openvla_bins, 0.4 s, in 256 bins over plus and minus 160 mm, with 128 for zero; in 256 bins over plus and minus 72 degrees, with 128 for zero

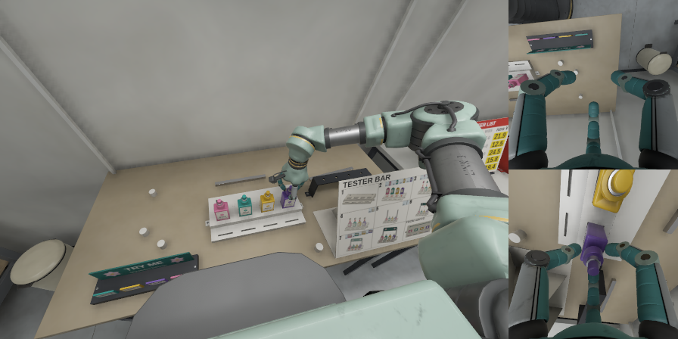R 139 80 689, 0 67 74, 6 -74 67, 40, tips 0 -28 146, 24 14 146, -24 14 146. L -514 103 306, 0 68 74, -80 44 -41, 58, tips 0 37 147, 32 -18 146, -33 -18 147. Base. Head -12 48. Camera 1519, 0 -67 -74

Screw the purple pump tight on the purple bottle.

128 128 128 128 128 128 58 128 131 128 125 126 128 130 127 128 128 128 128 128 128 128 104 128 128 128 128 128 128 128 128 128 128 128 128 128 128
